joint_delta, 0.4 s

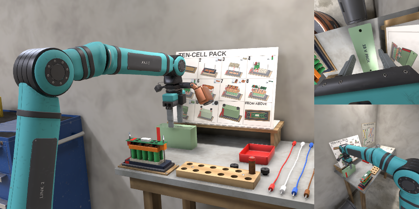R joints -29 8 90 0 81 81, 658 330 99, 0 0 -100, 79 61 0, 68. Base. Camera 140 -806 412, 36 91 -19, 92 -38 -7

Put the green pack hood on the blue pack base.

R500502524500474500500 B500500500
